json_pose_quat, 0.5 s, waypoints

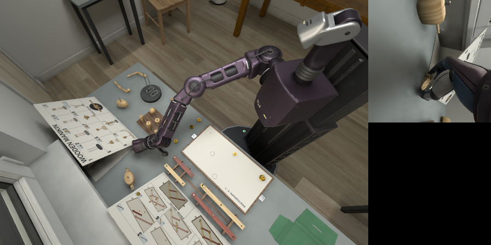R 682 -49 733, 23 -53 -82, 95 30 7, 27, tips 11 11 104, 13 66 105, 6 37 63, -8 34 56, -18 33 50. Base. Camera 508 314 1606, -8 -45 -89, -98 21 -2
{"arm": {"position": [0.682, -0.049, 0.733], "rotation": [0.262, 0.572, 0.762, -0.151], "gripper": 0.027, "thumb": [0.011, 0.011, 0.104], "index": [0.013, 0.066, 0.105], "middle": [0.006, 0.037, 0.063], "ring": [-0.008, 0.034, 0.056], "little": [-0.018, 0.033, 0.050]}, "base": [0.000, 0.000, 0.000]}

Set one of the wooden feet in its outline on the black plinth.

{"arm": {"position": [0.682, -0.049, 0.732], "rotation": [0.263, 0.572, 0.763, -0.150], "gripper": 0.009, "thumb": [0.013, 0.019, 0.104], "index": [0.014, 0.058, 0.104], "middle": [0.006, 0.037, 0.060], "ring": [-0.008, 0.034, 0.054], "little": [-0.018, 0.033, 0.049]}}
